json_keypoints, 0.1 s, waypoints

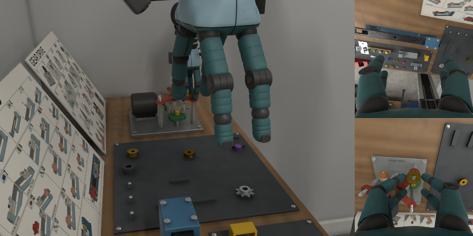R 312 -426 961, 0 0 -100, 7 100 0, 29, tips 19 -23 131, 19 23 131, -19 23 131, -19 -23 131. L 489 163 1156, 0 0 -100, 0 -100 0, 112, tips 19 66 131, 19 -66 131, -19 -66 131, -19 66 131. Base. Camera 627 473 1286, -28 -88 -39, -95 31 -2
{"right": {"points": [311.6, -426.3, 1081.0, 310.3, -450.6, 960.9, 313.8, -401.4, 961.1], "thumb": [18.5, -22.8, 131.1], "index": [18.6, 22.7, 131.3], "middle": [-18.6, 23.1, 131.0], "ring": [-18.6, -22.7, 130.8]}, "left": {"points": [489.1, 162.5, 1276.1, 488.9, 96.8, 1156.0, 488.9, 228.5, 1156.1], "thumb": [18.6, 66.1, 131.0], "index": [18.6, -66.1, 131.0], "middle": [-18.6, -66.1, 131.0], "ring": [-18.6, 66.2, 131.0]}, "base": [0.0, 0.0, 0.000]}

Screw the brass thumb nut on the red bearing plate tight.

{"right": {"points": [310.3, -418.5, 1080.2, 318.7, -441.6, 960.1, 301.4, -394.7, 960.3], "thumb": [18.5, -22.9, 130.6], "index": [18.6, 22.8, 130.8], "middle": [-18.6, 23.2, 130.9], "ring": [-18.6, -21.7, 130.9]}, "left": {"points": [488.9, 162.9, 1276.0, 488.8, 97.1, 1156.0, 488.8, 228.8, 1156.0]}, "base": [0.2, 0.0, 0.000]}
